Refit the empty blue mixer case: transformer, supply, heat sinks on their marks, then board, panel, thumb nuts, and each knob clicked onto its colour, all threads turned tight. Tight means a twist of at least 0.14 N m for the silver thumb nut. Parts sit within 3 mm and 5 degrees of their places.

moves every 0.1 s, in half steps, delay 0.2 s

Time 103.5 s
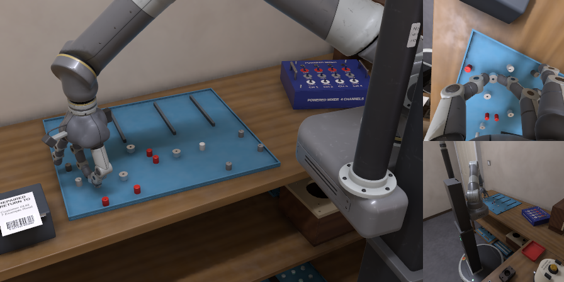C533 R438669485496600503432495573015t500479676i530601674m500517677r470601674e515537465

R602484578500528500500i500497501
R602484578502528499500
R601482577501528497500
R601484577499530498500
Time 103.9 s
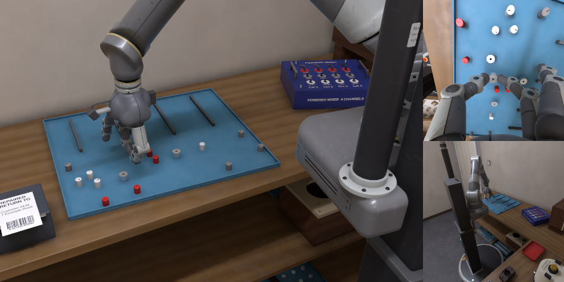C533 R460665503497600503450495586015t500479676i530597676m500517677r470596676e526526472

R602484578499528498500
R603484577499528498500
R601484577501528497500
R601484577501528497500
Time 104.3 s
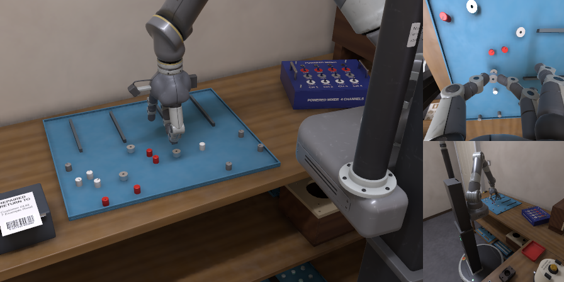C533 R483661520498600504470496595015t500479676i530594677m500517677r470595676e537518478

R601484577500528500500
R601484577500528500500
R602482578501528497500
R602484578501528497500
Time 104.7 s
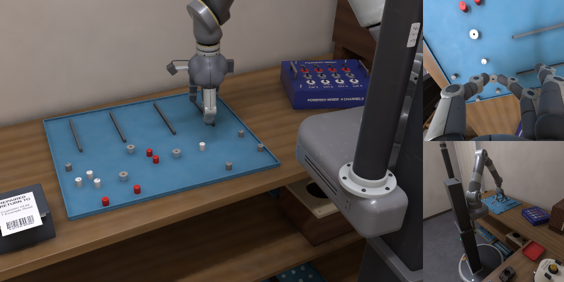C533 R506658537499600504491496600015t500479676i530594677m500517677r470595676e547513485

R601484577500528500500
R601484577500528500500
R602484578502528499500
R599484578501528497500
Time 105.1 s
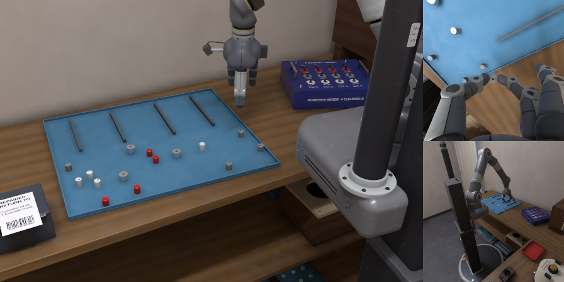C533 R529654554500600504513496599015t500479676i530594677m500517677r470595676e556512491

R601484577499528498500
R602484578500530500500
R601484577502528499500
R591484569502524499500
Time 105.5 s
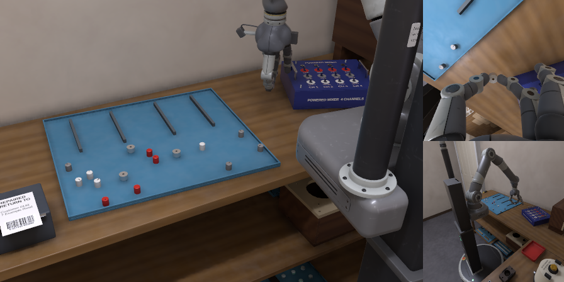C533 R551651571502600503534496594015t500479676i530594677m500517677r470595676e563513499

R577488559502522499500
R549504537500514500500e505518525
R524514517502506499500
R507512507502502499500
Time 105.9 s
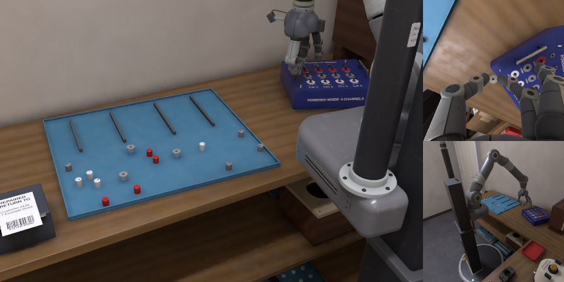C533 R572647587502600503552496585015t500479676i530594677m500517677r470595676e569517507

R502504503
R503502501
hold
hold
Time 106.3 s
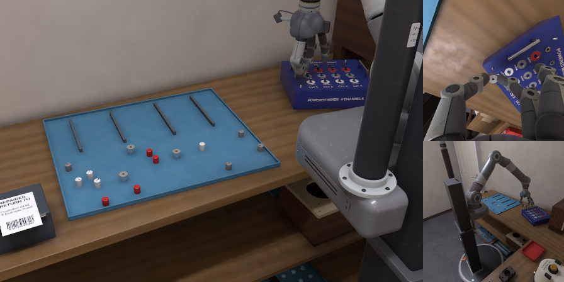C533 R575650589502600503555496584015t500479676i530594677m500517677r470595676e569519510

hold
R500500500500502500500
hold
hold
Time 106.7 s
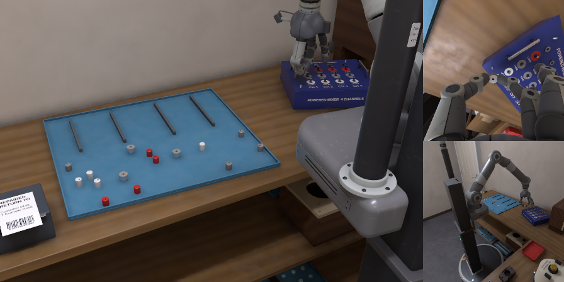C533 R575650589503600504555496584015t500479676i530594677m500517677r470595676e569519510

R498520501
R497538499
R497538499
R498526501501500502500
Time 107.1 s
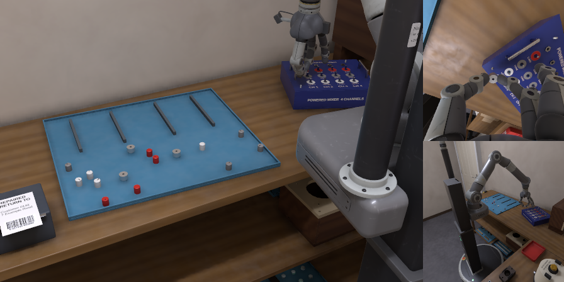C533 R575651589503600504556496583015t500479676i530594677m500517677r470595676e569520511

R500522500
R502520499
R500512500
hold
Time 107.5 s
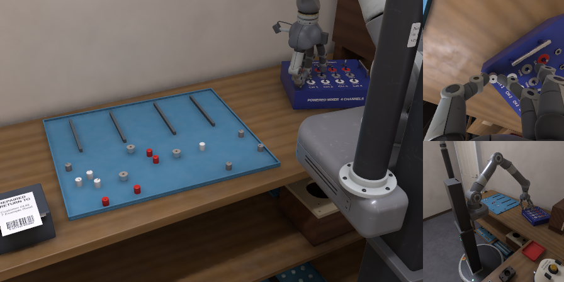C533 R575658589502600504556496583015t500479676i530594677m500517677r470595676e568523514

hold
hold
hold
Rt500508497m500487495
Rt500503499m500496499
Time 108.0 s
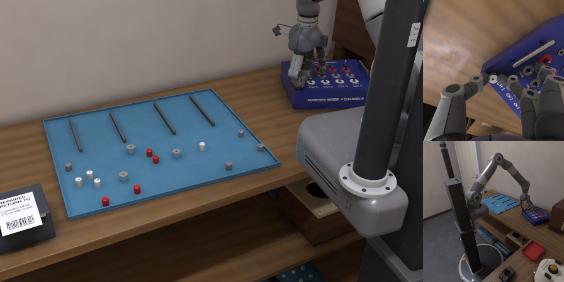C533 R575660589502600504556496583017t500478676i530594677m500518678r470595676e568524515

Rt500499500m500501500
Rt500498500m500502500
R500500500t500497500m500503500
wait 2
Ri500514493m500501500r500513493
Rt500499500i500520489m500501500r500517491
Ri500523486m500501500r500517490
R500496500500498500500i500516489m500501500r500514490
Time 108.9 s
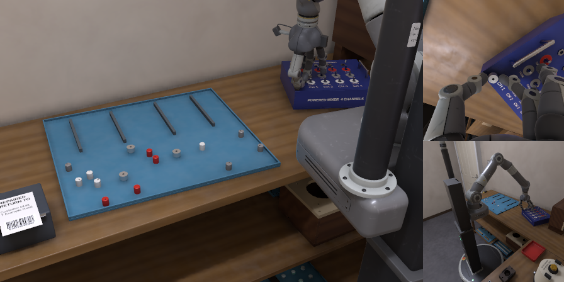C533 R575660589502600504556496583023t500476676i530602673m500521678r470602673e568524515

R501484497500492500500i500510492r500511492
R501474497500484500500t500504500i500506494m500496500r500510491
R499480498500482500500t500505500
R500492500500482500500t500505500m500496500
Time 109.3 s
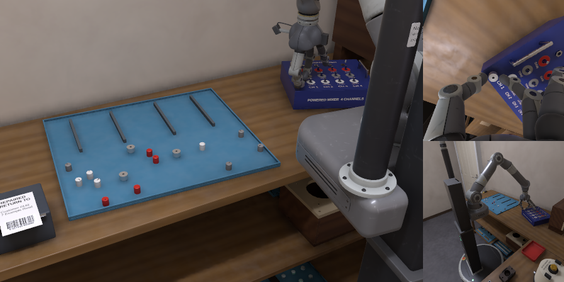C533 R575658589502600504552496585024t500475676i530621660m500522678r470619661e569523514

R500500500499482498500t500505500m500496500
R502500499500482500500t500501500m500499500
R500500500500488500500t500504499i500504497m500493498r500499501
Rt500501499i500505495m500498499r500501500
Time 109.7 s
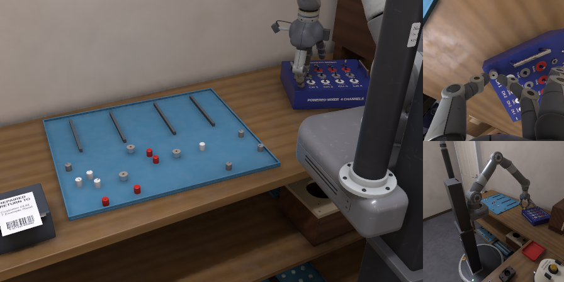C533 R574656589502600504539496592013t500481676i530619662m500517678r470624657e570521513

Rt500505498i500503498m500492497r500499502
Rt500501500i500503497m500500501r500500501
Rt500504499i500497502m500494498r500497503
R500508500t500508498i500492506m500489496r500493506
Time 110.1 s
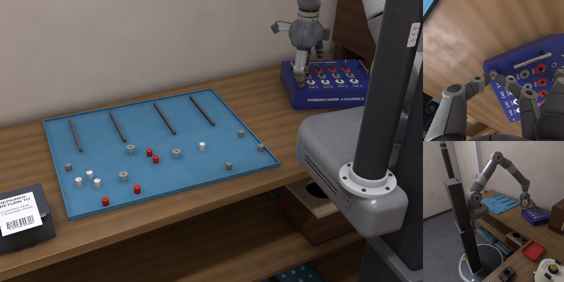C533 R574656589502600504536496593005t500484675i530623659m500512676r470625657e571521513

R500516500500508500500t500499501i500502499m500501501r500501499
R500514500500550500500i500505496m500507503r500503497
R500508500500594500500
R498510501500612500500t500497501m500508504
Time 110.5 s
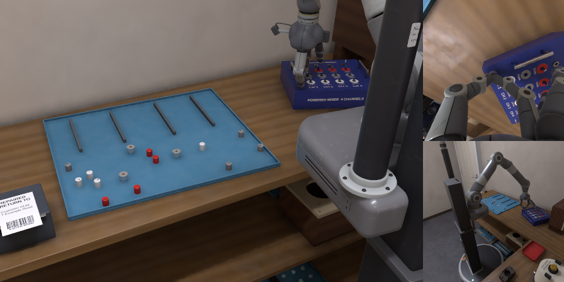C533 R575657589502600504543496590000t500486674i530622659m500507674r470621660e571522514

R500510500499616498500t500498501i500504496m500509504
R500508500499616498500m500511505
R500510500500614500500t500499501m500512506
R502510499500616500500m500513506
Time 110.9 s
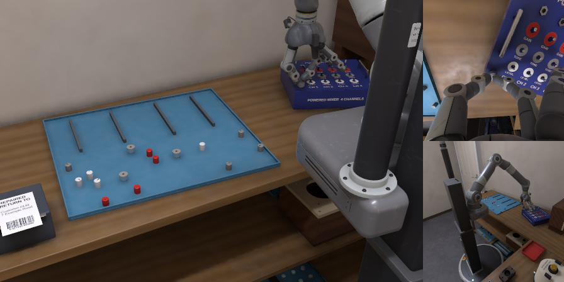C533 R574657589504600501596496527001t500483676i530621660m500508674r470624657e560526513

R502510499499616498500m500514506
R502508499499616498500t500501500m500515507
R501506497500600500500m500516507
R501500497498516501500m500516507
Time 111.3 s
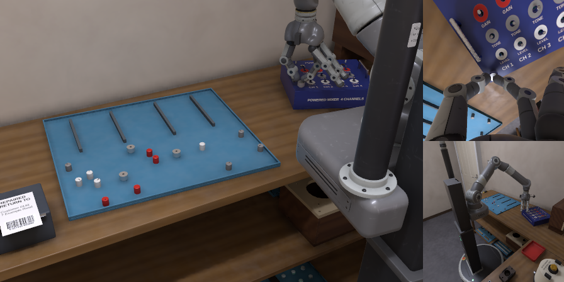C533 R574657590504600498582495443004t500482676i530622660m500509675r470624657e549533513

R501494494498430501500m500516506
R501494494500392500500m500515505
R501498497500384500500m500501500
R499498498500384500500m500492497
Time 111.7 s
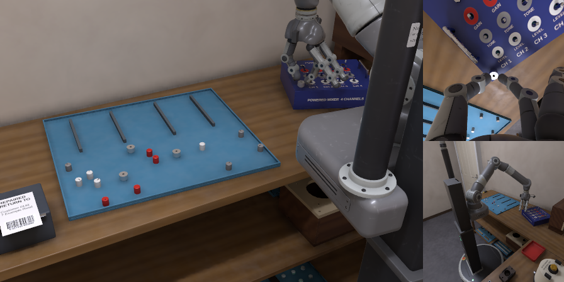C533 R575656590504600498586496449017t500483676i530622660m500523682r470624657e548533512

R499498498500386500500m500490496
R501498497500386500500m500493497
R502500499500386500500
R502508499500386500500
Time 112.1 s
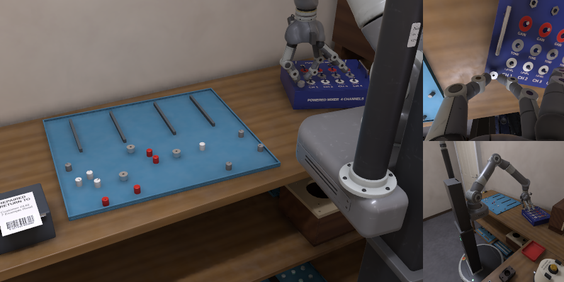C533 R574656589505600502594495535011t500483676i530622660m500517679r470625657e558526512

R502516499498404501500
R500512500498486501500
R498508501500572500500
R497508499500610500500
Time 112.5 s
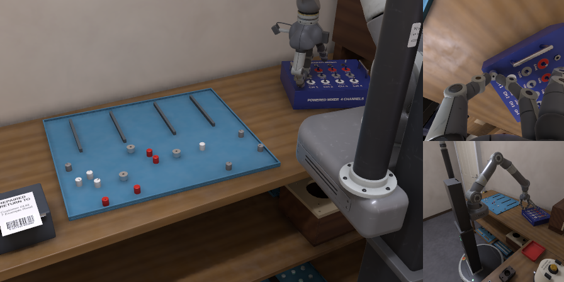C533 R575657589502600504546495588008t500483676i530622659m500514677r470625657e569522513

R497508499500618500500t500501499
R498508501500618500500m500500501
R498508501500618500500
R498508501500618500500
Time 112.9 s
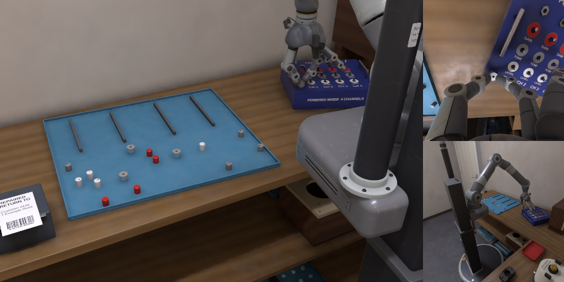C533 R575658589504600501596495529008t500483676i530622659m500515677r470625657e560525513

R499508503500618500500
R499506503500618500500t500503499i500502498m500497500r500499501
R498504501500602500500t500505498i500499500m500494498r500495504
R498496501500520500500i500498502r500493506
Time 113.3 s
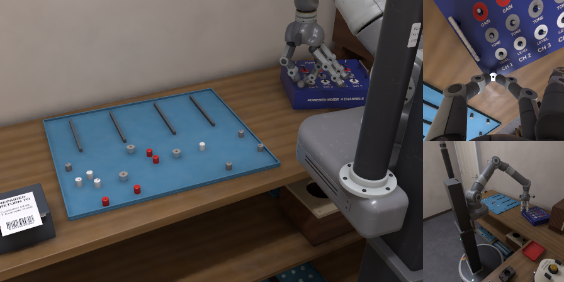C533 R575658589504600498583495444008t500483676i530622660m500514677r470625657e550532513

R497488499500432500500i500498502r500492506
R499490498500392500500t500504499i500498501m500494498r500492506
R500494500500386500500t500497502i500505495m500503502r500507495
R500498500500386500500t500496502i500508493m500505502
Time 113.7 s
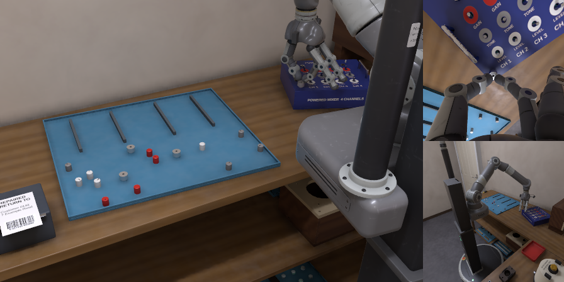C533 R574656589504600498586495449000t500487674i530618663m500510676r470617663e548533512

R500498500500386500500
R501498497498386501500
R501502497498386501500
R502510499500388500500
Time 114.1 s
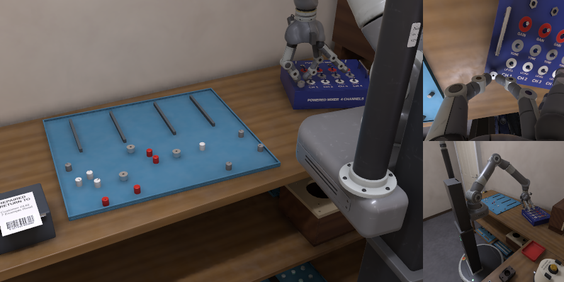C533 R574656589505600502593495535007t500484676i530625657m500514678r470624658e558526512

R502514499501404502500
R500512500501484502500
R497508499498572501500e457518500
R497508499497610499500m500501501
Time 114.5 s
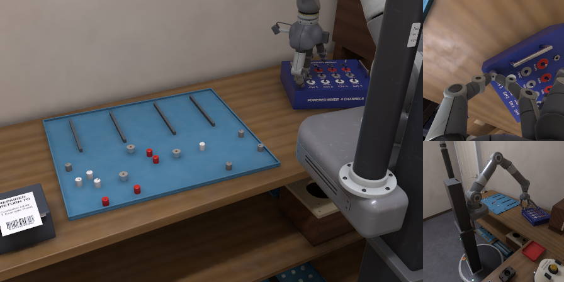C533 R575657589502600505546495589007t500483676i530625656m500514677r470624658e570522513

R498508501499618498500
R500508500500620500500
R500508500500618500500
R500508500500618500500
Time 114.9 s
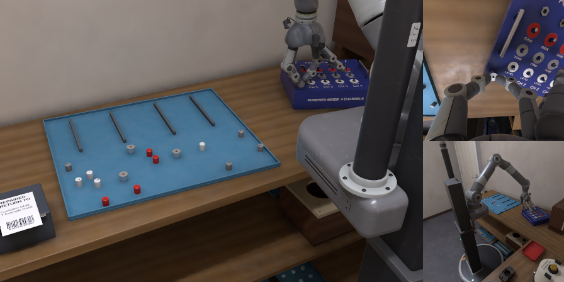C533 R575658589505600501596495529008t500483676i530625656m500514677r470624658e559526513

R498508501500618500500
R498506501500618500500m500501502
R498504501500602500500t500501500
R497496499500518500500m500502502
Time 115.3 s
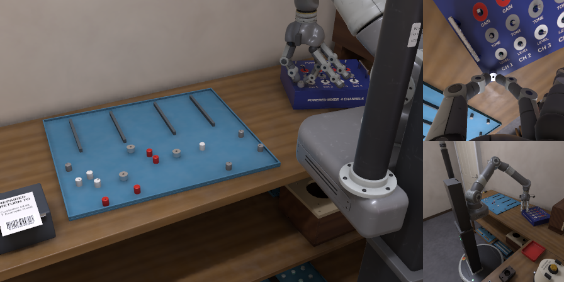C533 R575658590504600498583496444008t500483676i530625656m500514677r470624658e549533513

R497490499498430501500
R499490498498394501500
R500494500500388500500m500500499
R499498498500386500500m500499499
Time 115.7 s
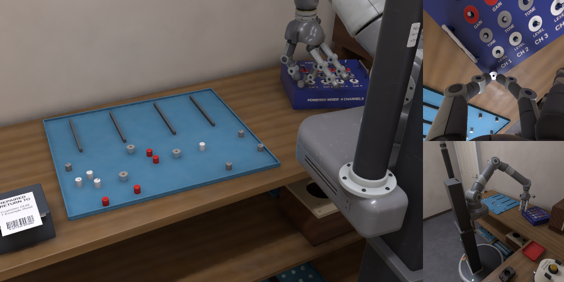C533 R574656589504600497586495450009t500483676i530625656m500516679r470624658e547534512

R499498498500386500500
R502498499501386502500
R502502499501386502500
R502508499500388500500
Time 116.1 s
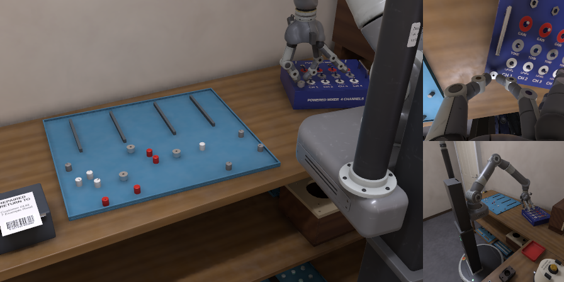C533 R574656589505600502593495535008t500484676i530625656m500515679r470624658e557526512

R501514497500404500500
R500512500500484500500
R498510501498572501500
R497510499498610501500
